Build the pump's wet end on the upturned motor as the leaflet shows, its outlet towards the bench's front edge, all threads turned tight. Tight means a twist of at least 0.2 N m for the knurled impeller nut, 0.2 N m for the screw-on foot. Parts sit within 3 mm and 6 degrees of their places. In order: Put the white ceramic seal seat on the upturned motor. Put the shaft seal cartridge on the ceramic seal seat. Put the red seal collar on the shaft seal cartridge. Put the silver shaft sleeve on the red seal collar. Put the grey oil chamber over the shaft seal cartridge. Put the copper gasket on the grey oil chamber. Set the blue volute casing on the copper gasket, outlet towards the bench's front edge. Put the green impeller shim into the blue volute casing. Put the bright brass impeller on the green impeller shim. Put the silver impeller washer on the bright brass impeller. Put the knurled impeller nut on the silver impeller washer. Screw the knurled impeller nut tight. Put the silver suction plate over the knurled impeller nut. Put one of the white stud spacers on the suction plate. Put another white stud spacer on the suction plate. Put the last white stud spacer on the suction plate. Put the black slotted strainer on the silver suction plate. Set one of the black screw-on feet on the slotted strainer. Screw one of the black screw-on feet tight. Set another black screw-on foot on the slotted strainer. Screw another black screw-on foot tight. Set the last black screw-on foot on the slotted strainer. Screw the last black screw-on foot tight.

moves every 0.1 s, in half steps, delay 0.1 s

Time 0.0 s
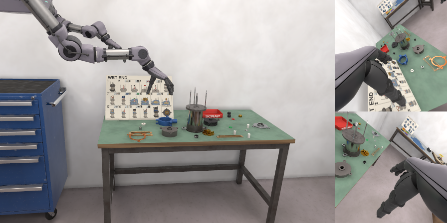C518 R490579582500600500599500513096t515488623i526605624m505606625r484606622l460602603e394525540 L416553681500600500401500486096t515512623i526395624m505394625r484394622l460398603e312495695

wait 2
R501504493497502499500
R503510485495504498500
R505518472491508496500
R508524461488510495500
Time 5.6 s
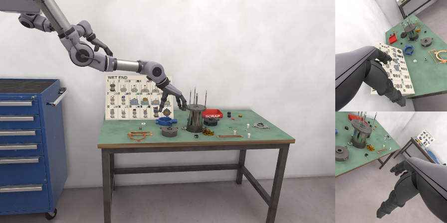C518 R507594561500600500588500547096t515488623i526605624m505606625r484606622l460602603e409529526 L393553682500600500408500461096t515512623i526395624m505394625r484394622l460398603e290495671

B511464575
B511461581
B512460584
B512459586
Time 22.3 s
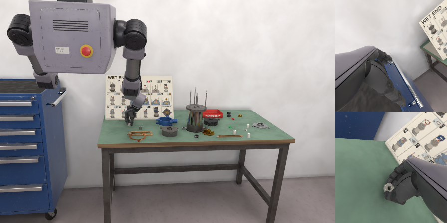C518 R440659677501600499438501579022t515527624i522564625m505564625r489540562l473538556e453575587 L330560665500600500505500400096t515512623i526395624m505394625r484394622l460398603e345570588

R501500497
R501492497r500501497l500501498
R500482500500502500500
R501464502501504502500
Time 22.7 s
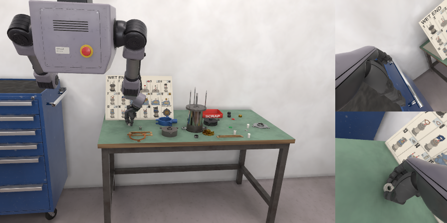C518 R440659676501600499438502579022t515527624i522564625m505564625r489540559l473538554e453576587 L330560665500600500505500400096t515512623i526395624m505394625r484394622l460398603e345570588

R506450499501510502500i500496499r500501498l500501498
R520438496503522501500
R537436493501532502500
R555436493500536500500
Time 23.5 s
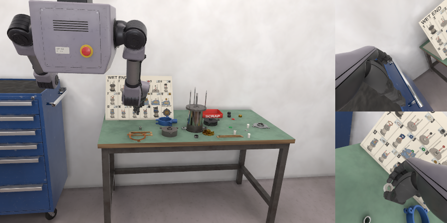C518 R455636675500600500469500595022t515527624i522564625m505564625r488542556l472540551e457585573 L329560665500600500505500400096t515512623i526395624m505394625r484394622l460398603e345570588

R581438499499538498500
R581438499498538501500
R581436499500538500500
R582436501500538500500
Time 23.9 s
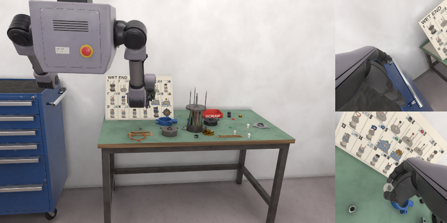C518 R473622675500600500500500600022t515527624i522564625m505564625r488542556l472540551e466586571 L329560665500600500505500400096t515512623i526395624m505394625r484394622l460398603e345570588

R578438501499538498500
R581436502499540498500
R579436503500540500500
R578438501500538500500
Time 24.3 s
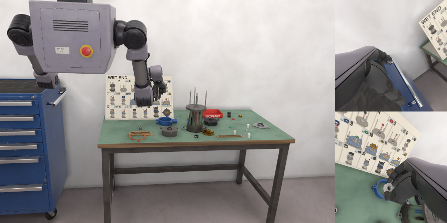C518 R490609675500600500527500596022t515527624i522564625m505564625r488542556l472540551e475584575 L329560665500600500505500400096t515512623i526395624m505394625r484394622l460398603e345570588

R578438501499538498500
R578442501499538498500
R578444501500538500500
R579446498500538500500
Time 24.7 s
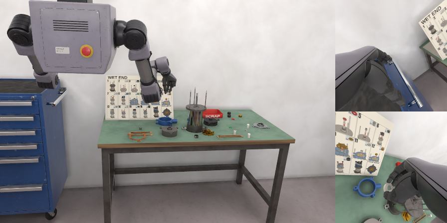C518 R504598675500600500549500587022t515527624i522564625m505564625r488542556l472540551e481580579 L330560665500600500505500400096t515512623i526395624m505394625r484394622l460398603e345570588

R580450497499538498500
R582456496499538498500
R585460492499540498500
R587468489500540500500
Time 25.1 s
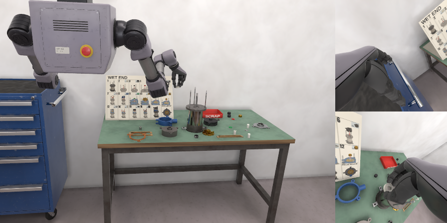C518 R520588675500600500571500571022t515527624i522564625m505564625r488542556l472540551e490574584 L329560665500600500505500400096t515512623i526395624m505394625r484394622l460398603e345570588

R593476486500540500500
R596490480500538500500
R594500476499536498500
R573510479499532498500
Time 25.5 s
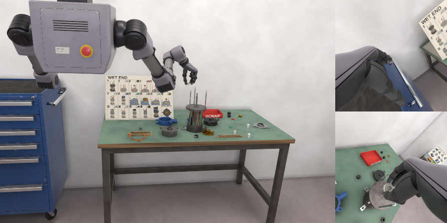C518 R539583672499600500588500548022t515527624i522564625m505564625r488542556l472540551e499567587 L330560665500600500505500400096t515512623i526395624m505394625r484394622l460398603e345570588

R550512484500524500500
R527510492500514500500
hold
hold
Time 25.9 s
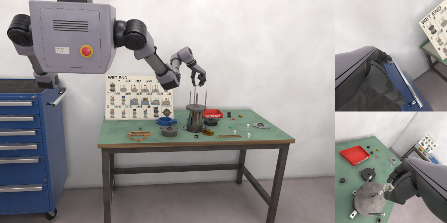C518 R551585668499600500595501532022t515527624i522564625m505564625r488542556l472540551e503564587 L330560665500600500505500400096t515512623i526395624m505394625r484394622l460398603e345570588

hold
R500524500
R500546500
R499554498
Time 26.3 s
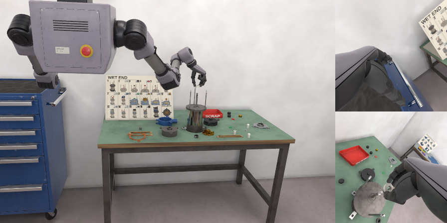C518 R551586668500600500595500531022t515527624i522564625m505564625r488542556l472540551e503564587 L330560665500600500505500400096t515512623i526395624m505394625r484394622l460398603e345570588

R500542500
R501530502
R500526500
R498530501
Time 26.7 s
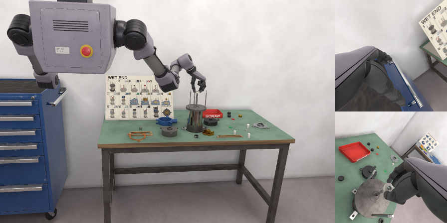C518 R551595668500600500595500531022t515527624i522564625m505564625r488542556l472540551e502567585 L330560665500600500505500400096t515512623i526395624m505394625r484394622l460398603e345570588

R500534500
R500546500
R500556500
R499564498
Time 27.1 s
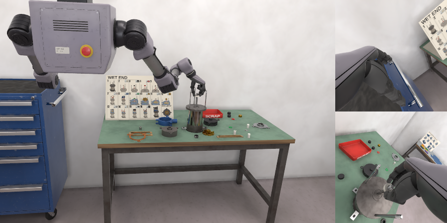C518 R551604668500600500595501531022t515527624i522564625m505564625r488542556l472540551e500569584 L330560665500600500505500400096t515512623i526395624m505394625r484394622l460398603e345570588

R500562500
R500550500
R500534500
R500516500
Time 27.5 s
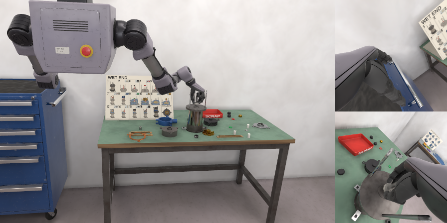C518 R551616668499600500595501531022t515527624i522564625m505564625r488542556l472540551e498570584 L329560665500600500505500400096t515512623i526395624m505394625r484394622l460398603e345570588

hold
hold
Rt500507499i500498500r500501500
Rt500502500i500499500m500499500
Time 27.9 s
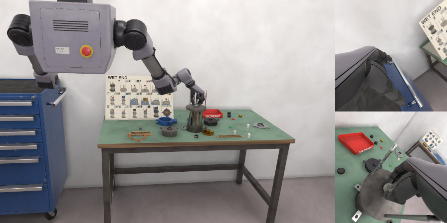C518 R551617668500600500595500531022t515527624i522564625m505564625r488542556l472540551e498570584 L330560665500600500505500400096t515512623i526395624m505394625r484394622l460398603e345570588

Rt500499500i500500499m500501500r500499500
Ri500501500r500499500
Rt500499500i500501500m500501500
Ri500502500m500501500
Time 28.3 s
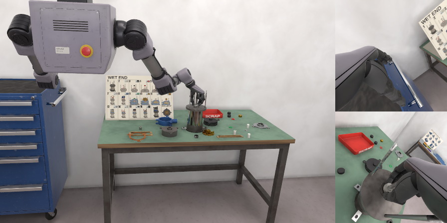C518 R551617668500600500595500531025t515525625i522565625m505565625r488542556l472540551e498570584 L330560665500600500505500400096t515512623i526395624m505394625r484394622l460398603e345570588

Rt500497500i500503500m500503500
Rt500497500i501506500m500506500r500499504l500499503
Rr500499505l500499504
Rr500498506l500499505
